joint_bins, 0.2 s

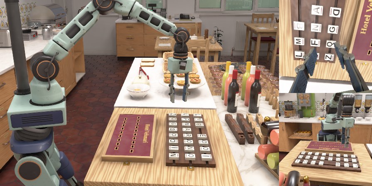R joints -11 42 -23 80 17 62 72, 604 -34 135, -1 0 -100, -100 -6 1, 47. Torso joints 403. Base. Camera 131 -1329 629, 21 92 -33, 97 -22 -1

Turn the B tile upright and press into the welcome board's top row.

140 158 123 95 141 132 157 88 128 128 128 128
